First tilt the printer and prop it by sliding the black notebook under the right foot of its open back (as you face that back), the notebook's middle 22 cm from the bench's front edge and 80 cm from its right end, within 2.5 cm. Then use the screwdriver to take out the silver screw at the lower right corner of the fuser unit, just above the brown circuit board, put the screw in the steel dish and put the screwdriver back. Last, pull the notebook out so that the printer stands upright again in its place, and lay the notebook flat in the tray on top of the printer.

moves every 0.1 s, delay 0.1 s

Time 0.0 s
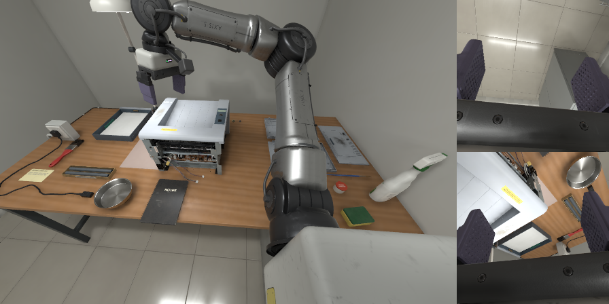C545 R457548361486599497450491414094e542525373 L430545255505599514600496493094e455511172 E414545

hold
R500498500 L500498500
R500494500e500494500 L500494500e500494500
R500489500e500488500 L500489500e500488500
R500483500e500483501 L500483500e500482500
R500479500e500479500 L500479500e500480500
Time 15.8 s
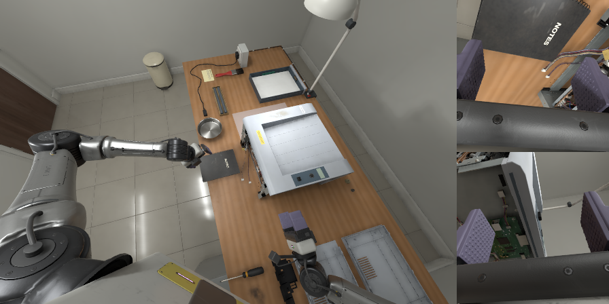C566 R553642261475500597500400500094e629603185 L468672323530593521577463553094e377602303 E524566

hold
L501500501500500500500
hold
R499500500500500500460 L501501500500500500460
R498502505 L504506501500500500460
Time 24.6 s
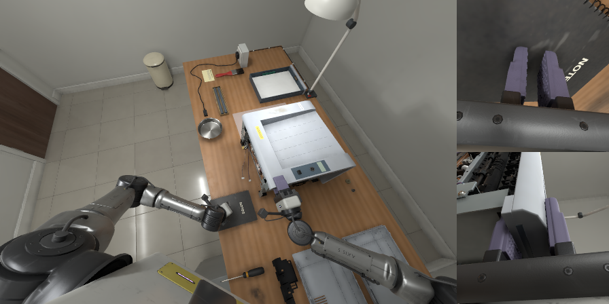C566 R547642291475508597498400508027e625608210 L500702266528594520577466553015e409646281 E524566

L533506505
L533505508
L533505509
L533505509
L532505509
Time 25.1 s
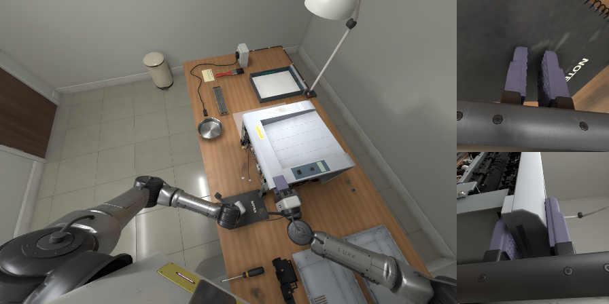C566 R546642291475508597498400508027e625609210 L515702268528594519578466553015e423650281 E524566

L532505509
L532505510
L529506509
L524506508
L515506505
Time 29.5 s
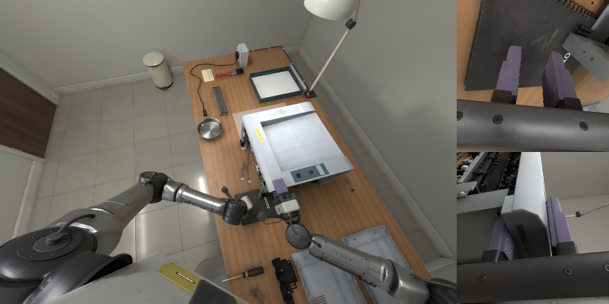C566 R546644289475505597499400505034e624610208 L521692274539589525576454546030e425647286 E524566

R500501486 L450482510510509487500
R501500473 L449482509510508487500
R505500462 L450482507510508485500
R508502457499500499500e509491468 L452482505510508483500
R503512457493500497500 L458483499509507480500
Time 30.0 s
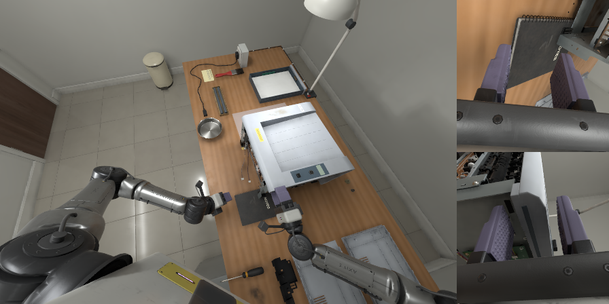C566 R547644280475505597499400505048e626610201 L496683279562572532568431526044e390634286 E524566

R497521459487502495500 L467486491508506478500
R491526465484503494500 L477491486506505480500
R489527472484503494500 L484494485504504483500
R489526479485502494500e495510505 L488495487503503484500
R490525479485502494500 L489496489504502485500
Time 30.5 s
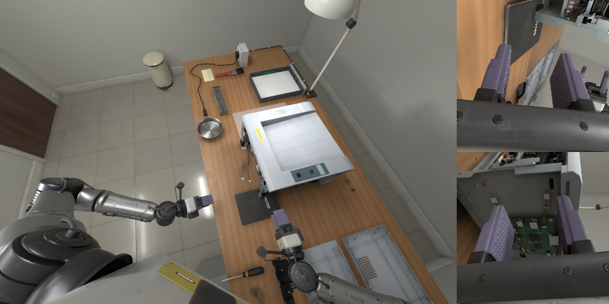C566 R545653260479527594492404525048e626610192 L480676275585543531542410510044e368623271 E524566

R489524479485502494500 L489497487504502486500e491497484
R489524478485502494500 L489496487503503486500e497495502
R488525477484503493500 L489494489503503486500e499494511
R486530471480504492500 L488493488503503484500
R482534462475504490504e479528511 L488493486503503484500
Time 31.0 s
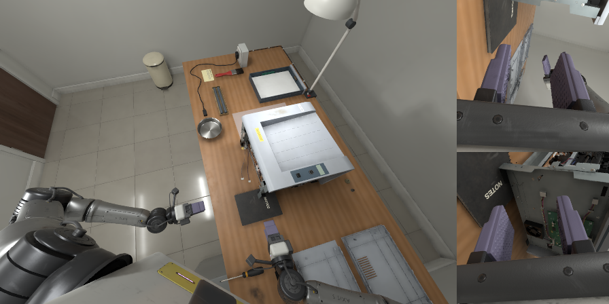C566 R540666249487553584483415550048e622617195 L474675269594519529519402504044e363621266 E524566

R480533455472504489500e475531512 L490495487502503487500
R480529452472504489500e471533509 L493497492502502491500
R481524450471505489500e468534505 L497498497
R482521449471505489500e466533501
R482518452473504489500e466531498
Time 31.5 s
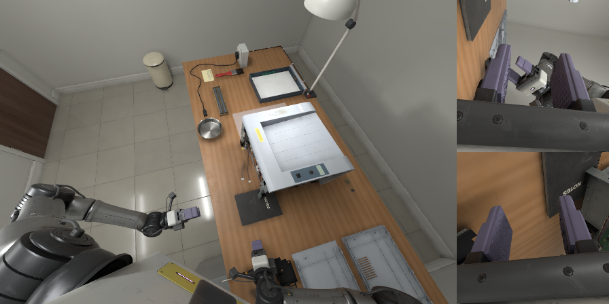C566 R530682226505586551476452584052e609633199 L470672264597499526500400499044e364621267 E524566

R484516456476504490500e467527495 L500500500
R486512463480504492500
R490509471484503493500
R493506479488502495500
R495504486492501497500
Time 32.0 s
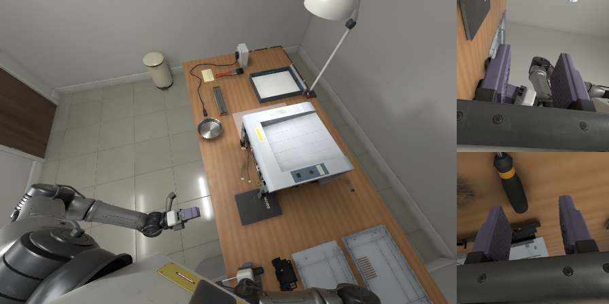C566 R523689206522597513477492597052e594646196 L470672264597500526500400499044e364621267 E524566

R497502494496501499500
hold
hold
hold
hold
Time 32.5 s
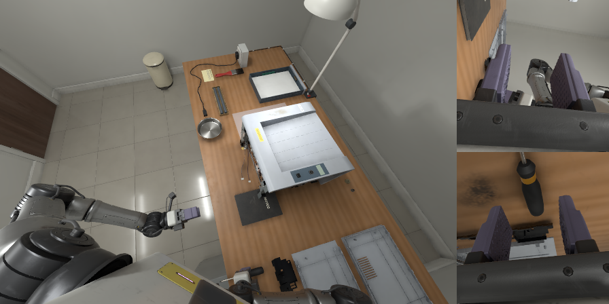C566 R521690202525597506478500598052e591648195 L470672264597500526500400499044e364621267 E524566

hold
R501501500 L500500501
R501502499 L501500503
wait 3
R501506500
R502513500 L500500500
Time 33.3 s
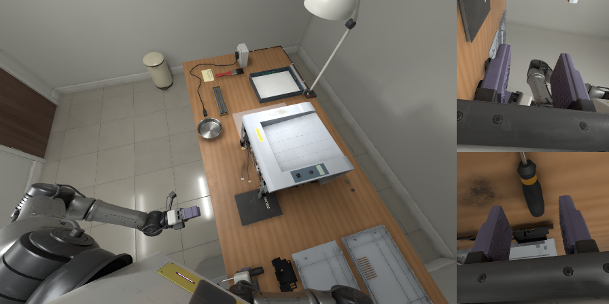C566 R521691202525597506478500598052e591648195 L470672265597500526500400499044e364621268 E524566

R502519500
R502521500
R501521500
R501519500
R500517500500500500500
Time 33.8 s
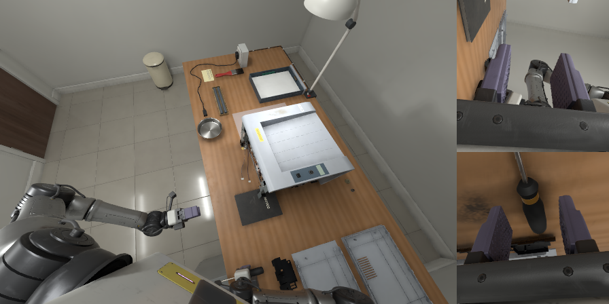C566 R522700202525597506478500598052e592647194 L470672265597500526500400499044e364621268 E524566

R500514500
R500508500
hold
hold
R500500499500500500467
hold
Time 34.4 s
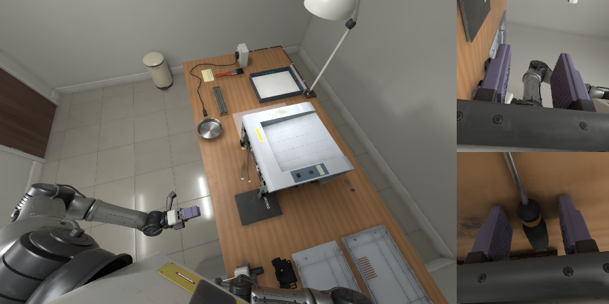C566 R522705202525597506478500598052e591648193 L470672265597500526500400499044e364621268 E524566

hold
hold
hold
hold
hold
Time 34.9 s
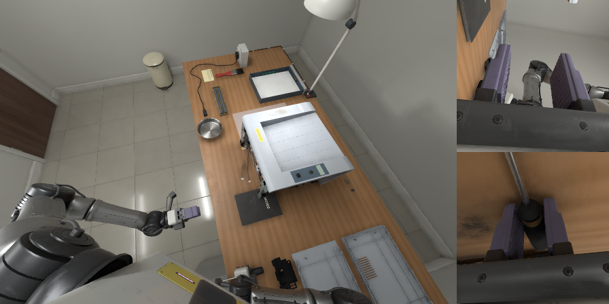C566 R522705202525597506478500598024e591648193 L470672265597500526500400499044e364621268 E524566

hold
R500500500500500500495
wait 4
R500491500
R500481501
R500470501500501500500e502498504
R499464503500504500500
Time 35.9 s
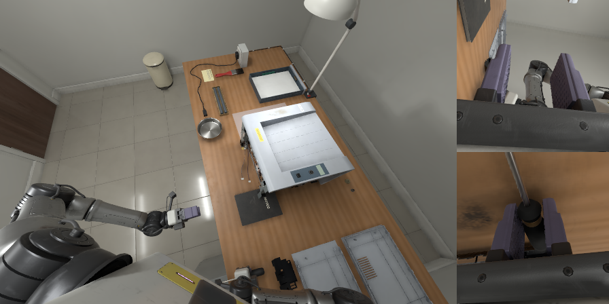C566 R522700202525597506478500598023e591647193 L470672265597500526500400499044e364621268 E524566

R497467509500512500500
R496475515500520500500
R494482521500528500500e490505515
R493486525500532500500e493499544
R492486529500535499500e495495555
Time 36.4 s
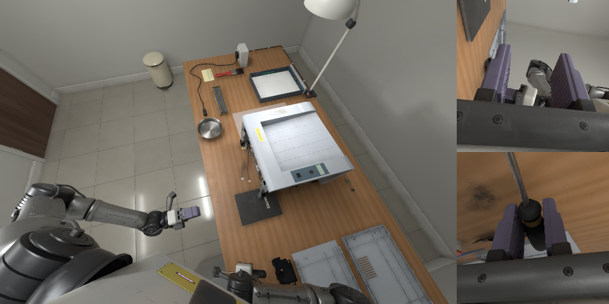C566 R520687208525597497510500599023e589648195 L470672264597500526500400500044e364621268 E524566

R492486528500535499500e495493544
R491486526500536500500e495495530
R491486525500535500500e496497520
R492486527500536500500e496498516
R491486528500536500500e498494520
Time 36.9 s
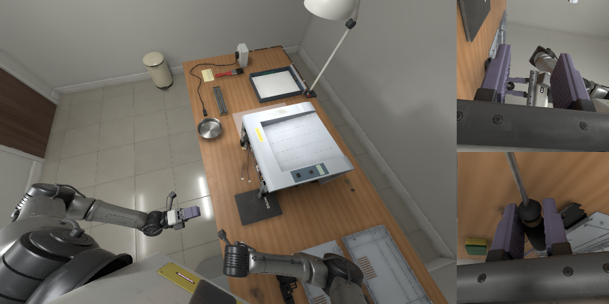C566 R516680222520596482566500575023e587646215 L470672264597500526500400499044e364621268 E524566

R491487528500535500500e501490526
R491487528501535500500e503486529
R489489527501535500500e504484529
R488492527500536500500e504483528
R486496527500536501500e503482528
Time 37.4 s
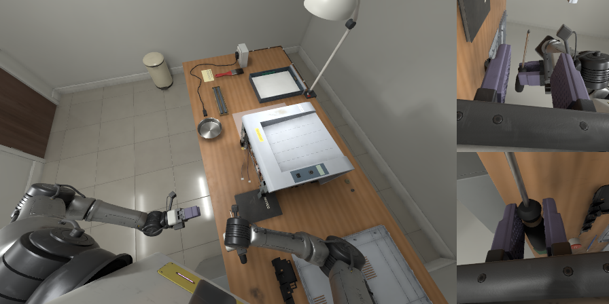C566 R511674236506597475598499521023e587641228 L470672265597500526500400499044e364621268 E524566

R485499527500536500500e502484525
R485499527500535500500e498493513
R485499527501535500500e493504501
R485500527501535500500e490510495
R485500527501536500500e488511494
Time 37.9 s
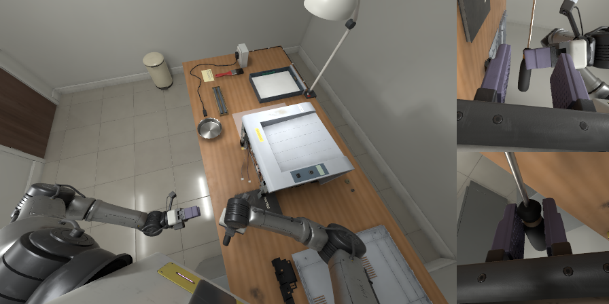C566 R504673250490597476591499459023e586636237 L470672265597500526500400499044e364621268 E524566

R485499528501536500500e487511495
R486499527501535500500
R487500525500532500500
R488500523500529500500
R490500519501524500500
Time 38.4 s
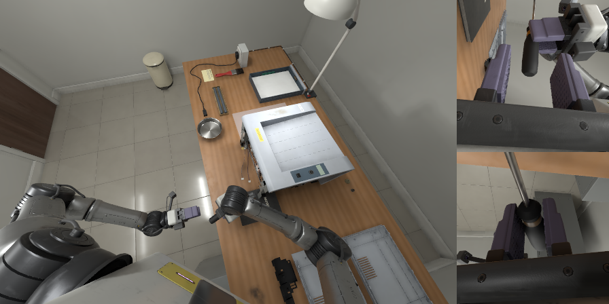C566 R496673264479597486551499414023e578642234 L470672265597500526500400499044e364621268 E524566

R493499516501519500500
R495500511500514500500
R497500508500510500500
R498500504
hold
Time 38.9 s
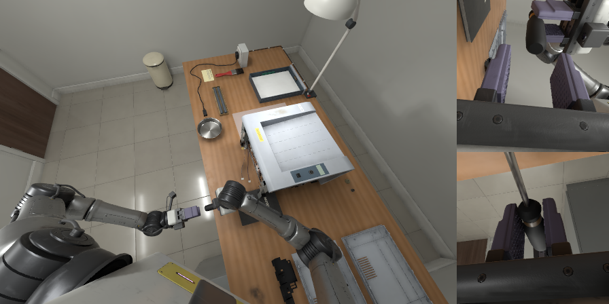C566 R493673271476597493525499403023e573645233 L470672265597500526500400499044e364621268 E524566

hold
hold
L506499502
L513499504499501500500
L521499506
L525499507
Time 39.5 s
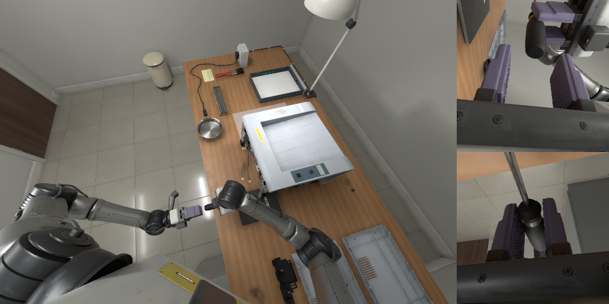C566 R493673271476597493526499403023e573645233 L473672266597500525500400500044e365622268 E524566

L525499507
L523499506
L520500505
L516500505
L510500503
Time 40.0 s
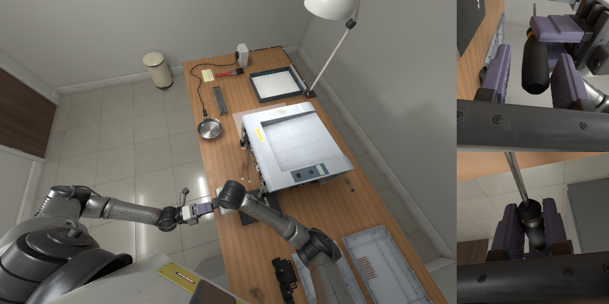C566 R493673271476597493526499403023e573645233 L485672269597500525500400500044e371629268 E524566

hold
hold
L499500500499500500460
L500500500499500500460
L500500500500500500460
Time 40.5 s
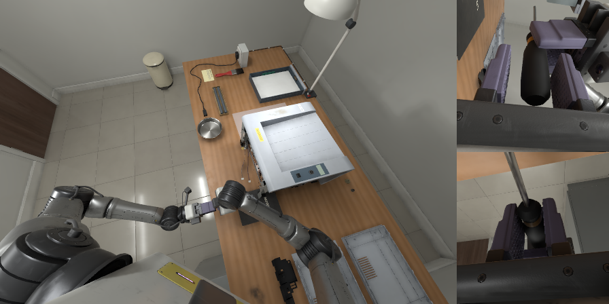C566 R493673271476597493526499403023e573645233 L487672269597500525500400501044e372630268 E524566

hold
L500500500500500500463
hold
hold
hold
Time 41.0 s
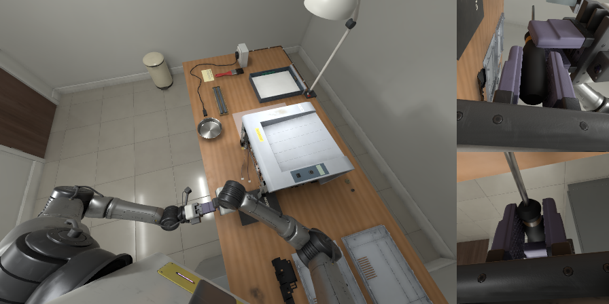C566 R493673271476597493525500403023e573645233 L487671269597500525499400501023e372630268 E524566

R499498500500500501500
hold
L500501500
hold
hold
hold
hold
R500500500500500500500
hold
hold
hold
R500500500
hold
hold
hold
hold
R500499500500500500537
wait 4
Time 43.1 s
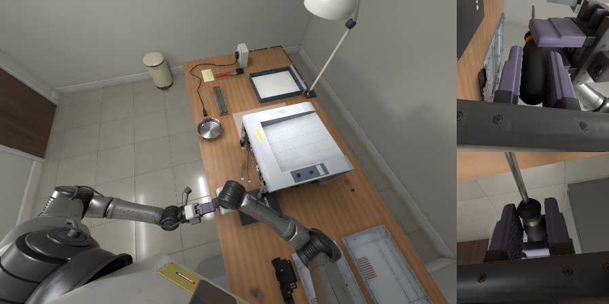C566 R493673271476597493525500403031e573645233 L487672269597500525500400501023e372630268 E524566

hold
hold
hold
hold
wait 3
R500495500500500500534
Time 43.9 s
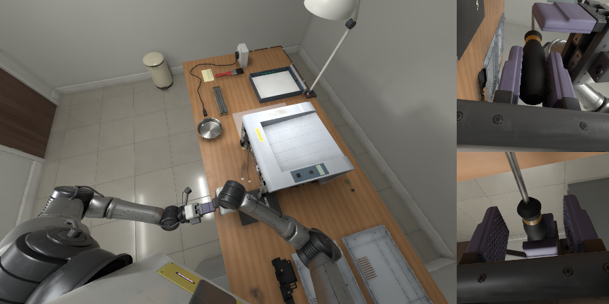C566 R493673271476597493525500403060e573645233 L487672269597500525500400501023e373630268 E524566

R500486500
R501476500
R502469499501498499500
R507473495504494496500
R513485491507488491500e512486514
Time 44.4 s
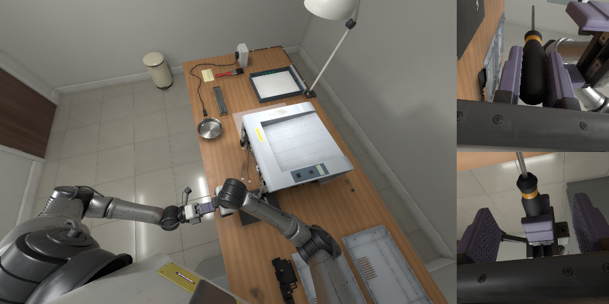C566 R494663270477597494527501404082e572643236 L487672269597500525500400501023e373630268 E524566

R519496488510483488500e522477519 L503501502
R521500487511481487500e523475518 L508503506
R522501487511481487500e521475517 L513504510
R521502487511481486500e518473519 L515505512
R521502487511481486500e515476516 L515506512501500501500
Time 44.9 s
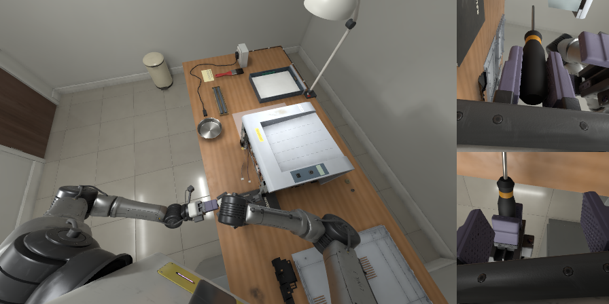C566 R504661264498600508555508417094e582633244 L490673272597500525500400501023e375632269 E524566

R521501487511481486500e512479513 L514505512
R520501487511481487500e510475517 L510504508
R520501487511481487500e507474518 L505502504
R518500489510483488500e505481513
R515500490508485489500e502488507
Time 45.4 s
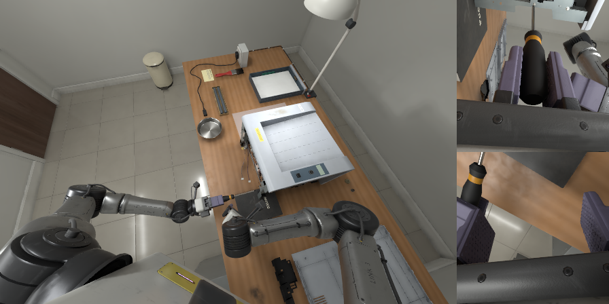C566 R514661258515594531582506443094e588620253 L496675276597500525500400500023e379635270 E524566

R512500492507488491500e501492505
R509500494505491493500e500494504
R505500496503495496500
R502500499
hold
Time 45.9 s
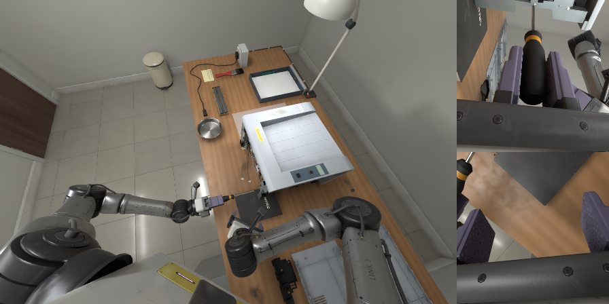C566 R519661254520588543590500457094e589616255 L495675276597500525500400500023e379635270 E524566

hold
hold
L500500501520500505500
L500500501541500510500
L501500500551500513500
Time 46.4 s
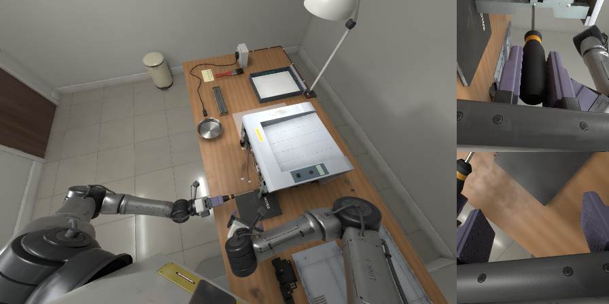C566 R519662254520588542590500457094e589616255 L495675276597500525505402482023e379636269 E524566

L502500498551499513500
L502498500551500514500
L502499500552500514500
L502500500552500513500e500508477
L503500499552500513500
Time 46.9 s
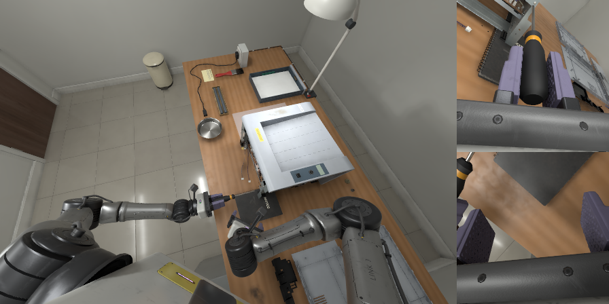C566 R519662254520588542590500457094e589616255 L496675276597501525523458412023e378638260 E524566

L503499499551500514500e501505485
L502498500551500514500e501502495
L502499501552500513500e502501500
L503500500552500513500e502501500
L503500499551500513500e502501499
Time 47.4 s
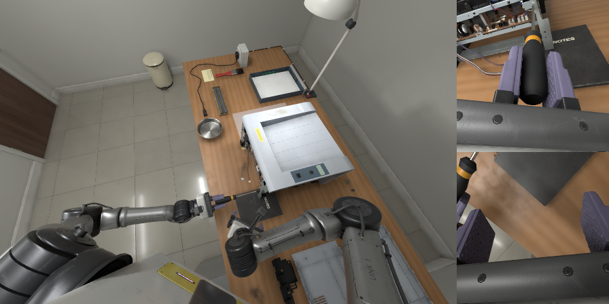C566 R519661255520588542590500457094e589616255 L498675276597500526522549416023e379641254 E524566

L503499500551500514500e501502498
L502499500552500514500e501502498
L502499501552501514500e501501501
L502499501551501514500e501500501
L502499500552500514500e501501500
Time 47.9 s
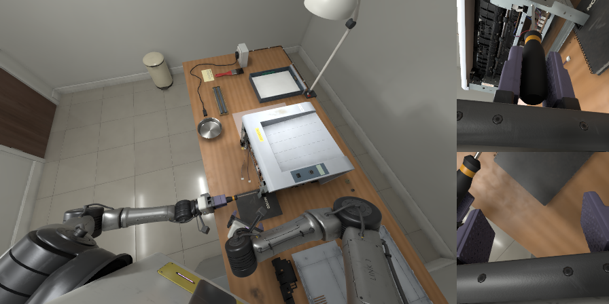C566 R519661254520588542590500457094e589616255 L499674276597500525503599488023e380641253 E524566

L501500500552500513500
L501500499548500512500
L500500500531500508500
L500500500
L500500501502500501500
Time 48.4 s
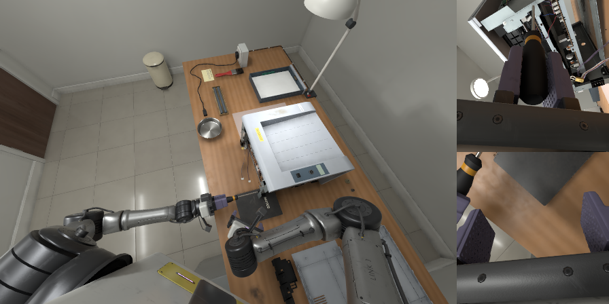C566 R519661254520588542590500457094e589616255 L499674276597500525485580558023e381643250 E524566

L500499500
hold
hold
L501498502
L502497503
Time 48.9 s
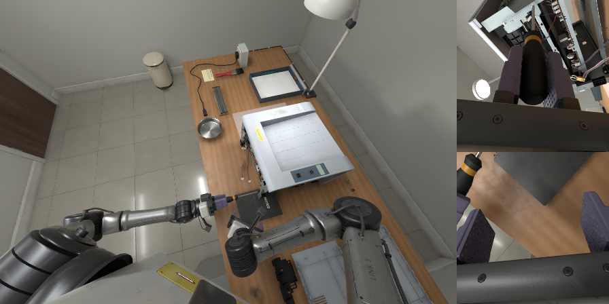C566 R519661254520588542590500457094e589616255 L499674276597501525484580558023e380643249 E524566

L502497503
L502499501
L504500501
L507500501
L506500501
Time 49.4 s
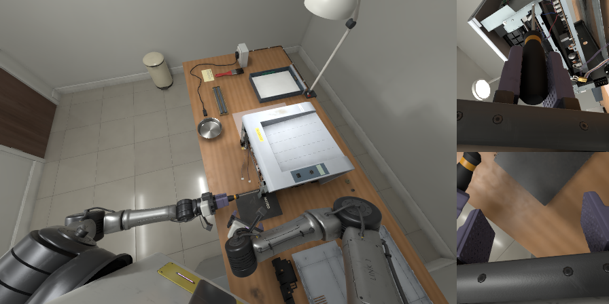C566 R519661254520588542590500457094e589616255 L501673277597500525484580558023e381643250 E524566

L505500501497500499500
L505500502478500494500
L505500502457500489500
L504500504446501486500
L504501503443501485500
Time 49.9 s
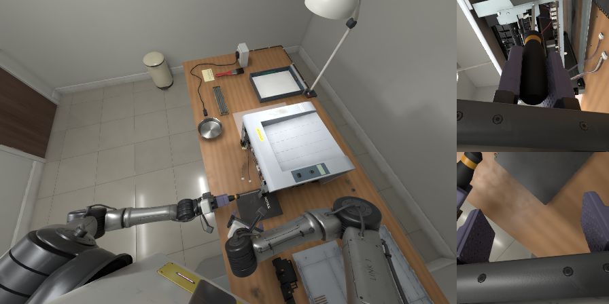C566 R519661254520588542590501457094e589616255 L501674277597500526493597523023e382643253 E524566

L505500502443500485500
L505501501443500485500
L505501501443500485500
L505501500442500484500
L505500500442500485500
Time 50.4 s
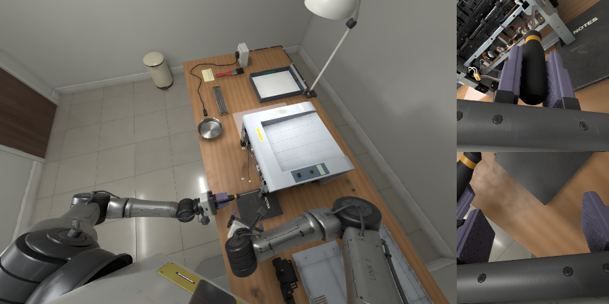C566 R519661254520588542590501457094e589616255 L501674277597501526520562424023e383639267 E524566

L505501500443500484500
L505501501443501484500
L505501501443501484500
L505499501443501485500
L505499499443500485500
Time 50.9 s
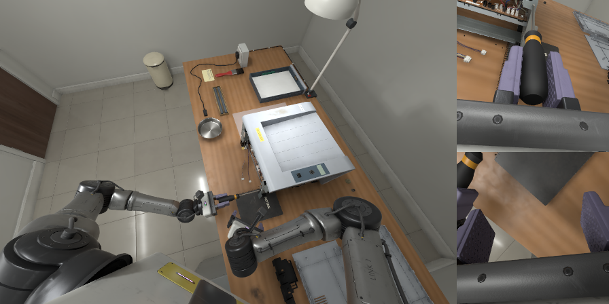C566 R519661254520588542590501457094e589616255 L501675277597500526525474407023e385637274 E524566

L505498499442500485500
L505498499442500485500
L505498501443501485500
L505499501443501484500
L505498501443501484500
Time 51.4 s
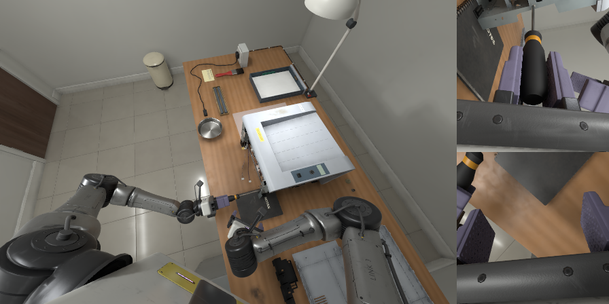C566 R519661254520588542590501457094e589616255 L501674276597501526508404474023e387636279 E524566

L505498499443500484500
L505496500443500485500
L505498502443501484500
L504497502443501484500
L504497503443501484500
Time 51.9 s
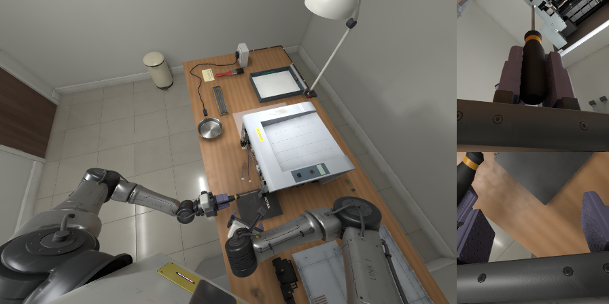C566 R519661254520588542590500457094e589616255 L501674276597501526483428567023e388634284 E524566

L505497502442500484500e506496511
L504498502443500484500e507497511
L504498503443500484500e506497509
L503498502447500485500e504497507
L499499501465500489500
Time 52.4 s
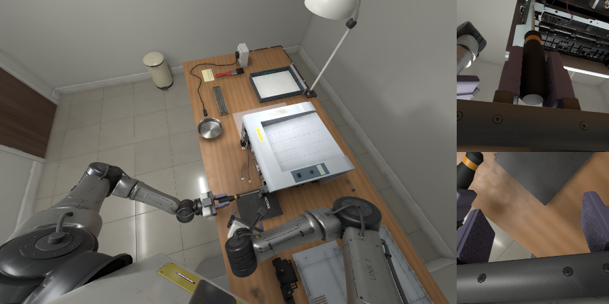C566 R519661254520588542590500457094e589616255 L501674277597502525475523594023e390632288 E524566

L494498499489500496500
L494500498519500504500
L496500498542500511500
L499501498554500514500
L501500498557500515500
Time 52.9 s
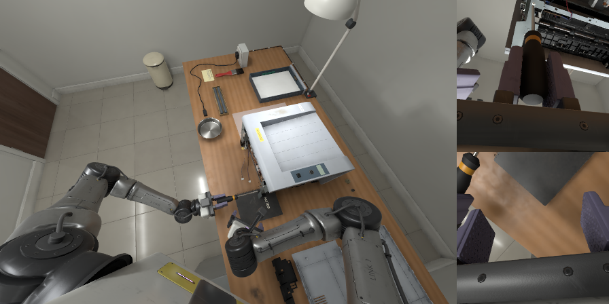C566 R519661254520588542590500457094e589616255 L499673276597500525475505597023e388631288 E524566

L500501499557500515500
L500501499557500515500
L500501499557500515500e498502495
L500501500557500515500
L500501501557500515500
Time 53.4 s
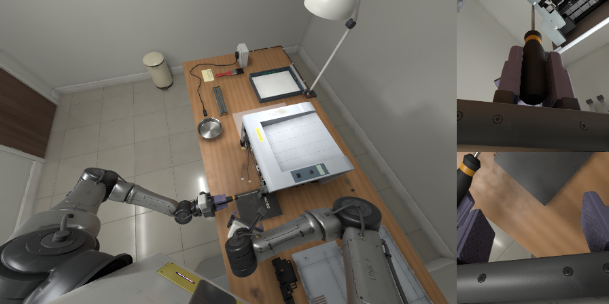C566 R519661254520588542590500457094e589616255 L499674275597500525486416553023e387633284 E524566

L500501500556500515500
L500501499556500515500
L500501500557500515500
L500501501557500515500
L500501501557500515500
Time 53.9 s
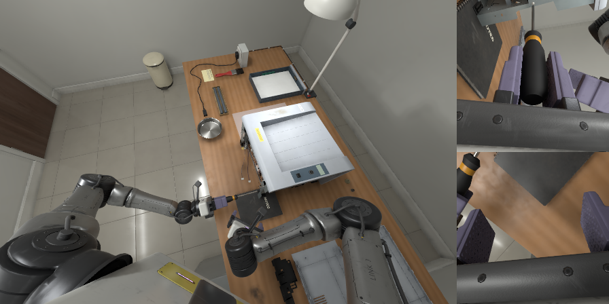C566 R519661254520588542590500457094e589616255 L499675275597500526512410457023e385635279 E524566

L500501501556500515500
L499500502557500515500
L499499503557501515500
L499499502557501515500
L500499501557500515500
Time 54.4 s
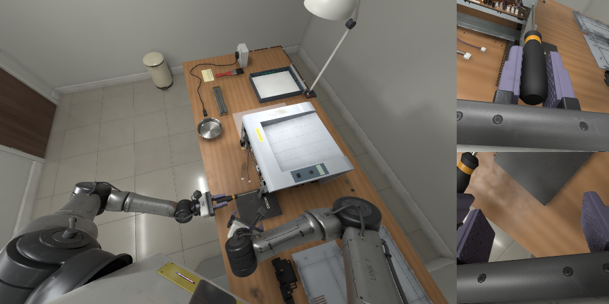C566 R519661254520588542590500457094e589616255 L499675276597501525525493404023e382636273 E524566

L500499500556500515500
L500498500556500515500
L499500501557500514500
L500500501557500514500
L500498500556500515500
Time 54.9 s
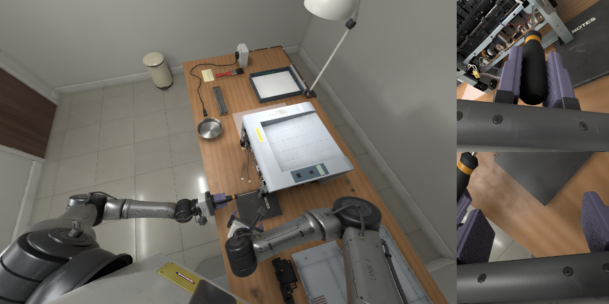C566 R519661254520588542590500457094e589616255 L499674277597500526515582445023e380639264 E524566

L500497500556500515500
L500498499557500515500
L500499499557500515500e500504484
L500499499553500514500
L500499500534500509500
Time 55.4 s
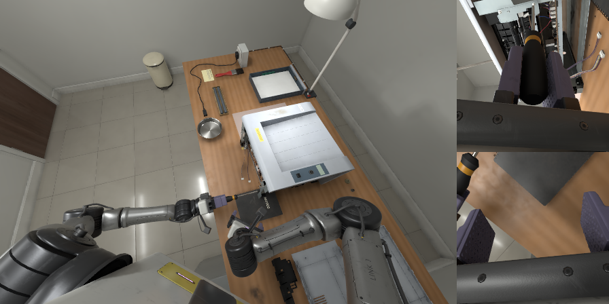C566 R519661254520588542590500457094e589616255 L499674276597500526489591540023e380641253 E524566

L500499500513500504500
hold
hold
L503500502
L506501503
